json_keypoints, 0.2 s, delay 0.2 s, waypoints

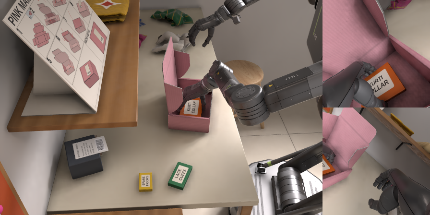R 483 -259 972, 25 8 -97, 92 30 26, 34, tips 15 22 124, 21 71 125, 4 72 125, -12 73 122, -27 74 109. L 491 -4 819, 0 0 -100, -100 3 0, 86, tips 15 2 125, 21 -98 126, 4 -98 125, -13 -98 122, -28 -96 107. Base. Camera 441 1062 1750, 13 -74 -66, -99 -15 -2
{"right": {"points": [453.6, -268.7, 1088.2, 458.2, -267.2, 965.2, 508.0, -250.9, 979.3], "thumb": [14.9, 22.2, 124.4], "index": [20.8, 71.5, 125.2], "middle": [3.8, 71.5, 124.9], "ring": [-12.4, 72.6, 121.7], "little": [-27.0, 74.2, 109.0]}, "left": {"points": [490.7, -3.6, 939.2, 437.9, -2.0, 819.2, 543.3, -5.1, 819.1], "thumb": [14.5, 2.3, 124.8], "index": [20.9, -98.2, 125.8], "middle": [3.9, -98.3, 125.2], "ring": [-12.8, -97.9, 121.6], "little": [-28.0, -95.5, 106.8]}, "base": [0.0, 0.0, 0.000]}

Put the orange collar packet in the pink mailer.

{"right": {"points": [453.8, -268.6, 1088.4, 457.9, -267.4, 965.4, 507.8, -250.6, 979.3], "thumb": [15.3, 22.1, 124.6], "index": [20.8, 70.8, 125.3], "middle": [3.9, 71.7, 125.0], "ring": [-12.4, 72.5, 121.7], "little": [-27.1, 74.0, 109.0]}, "left": {"points": [489.9, -2.2, 939.0, 436.1, 0.0, 819.1, 543.5, -4.4, 818.9], "thumb": [14.2, 3.2, 124.8], "index": [20.9, -99.1, 125.7], "middle": [3.9, -99.9, 125.2], "ring": [-12.8, -99.4, 121.4], "little": [-28.0, -97.0, 106.3]}, "base": [0.1, 0.1, 0.000]}
